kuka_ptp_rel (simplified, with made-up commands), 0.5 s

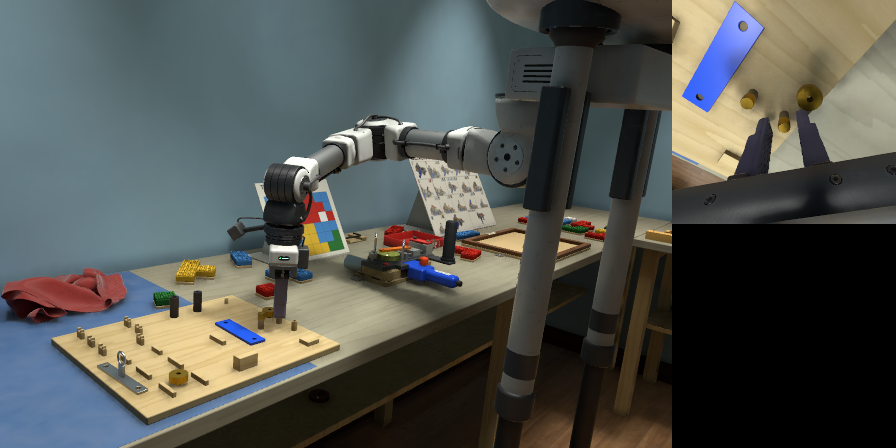R joints 5 91 -102 119 -95 79 60, 489 340 42, 0 0 -100, 81 -59 0, 27. Torso joints 616. Base. Camera -254 925 397, 71 -68 -20, -68 -73 7

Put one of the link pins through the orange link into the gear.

GRIP(0.0)
